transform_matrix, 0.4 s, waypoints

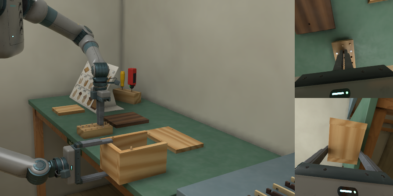R 479 -163 61, 88 47 -1, -1 0 -100, 119. L 422 269 56, 0 0 -100, 48 -88 0, 6. Base. Camera 525 -1381 599, 7 97 -25, 100 -7 3
right matrix: 0.472 -0.014 0.881 0.479 -0.881 0.000 0.473 -0.163 -0.007 -1.000 -0.012 0.061; gripper: 0.119
left matrix: 0.875 0.483 -0.003 0.422 0.483 -0.875 0.001 0.269 -0.002 -0.002 -1.000 0.056; gripper: 0.006
base: 0.000 0.000 0.000

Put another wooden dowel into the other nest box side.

right matrix: 0.473 0.008 0.881 0.478 -0.881 -0.009 0.473 -0.163 0.012 -1.000 0.003 0.063; gripper: 0.109
left matrix: 0.875 0.485 0.002 0.425 0.485 -0.875 0.001 0.251 0.002 0.000 -1.000 0.111; gripper: 0.000
